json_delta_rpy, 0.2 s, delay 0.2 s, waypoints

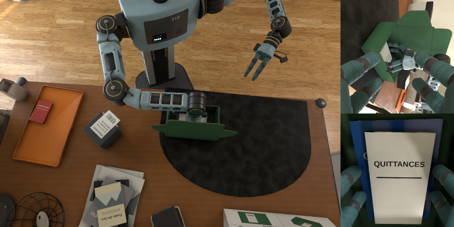R 498 -22 36, 0 0 -100, -89 45 0, 84, tips 19 -50 132, 19 50 132, -19 51 132, -19 -49 132. L 436 261 190, 53 -76 -38, 22 -31 93, 39, tips 19 28 131, 19 -28 131, -19 -28 131, -19 28 131. Base. Camera 752 -207 980, -33 10 -94, 35 94 -2

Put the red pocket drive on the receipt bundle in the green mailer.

{"right": {"position": {"x": -19.2, "y": -5.6, "z": 72.0}, "grip": 0.79, "thumb": {"thumb_x": 0.0, "thumb_y": -2.3, "thumb_z": 0.1}, "index": {"index_x": 0.0, "index_y": 1.9, "index_z": -0.2}, "middle": {"middle_x": 0.0, "middle_y": 0.9, "middle_z": -0.2}, "ring": {"ring_x": 0.0, "ring_y": -2.9, "ring_z": -0.2}}, "left": {"position": {"x": 0.5, "y": -0.5, "z": -0.3}, "rotation": {"roll": 0.5, "pitch": 0.0, "yaw": 0.0}, "thumb": {"thumb_x": -0.1, "thumb_y": 0.1, "thumb_z": -1.2}, "index": {"index_x": 0.0, "index_y": 0.1, "index_z": 0.1}, "middle": {"middle_x": 0.0, "middle_y": -0.2, "middle_z": -0.2}, "ring": {"ring_x": 0.0, "ring_y": -0.7, "ring_z": -0.5}}, "base": {"forward": 0.1, "left": -0.6, "turn_left": 0.0}}
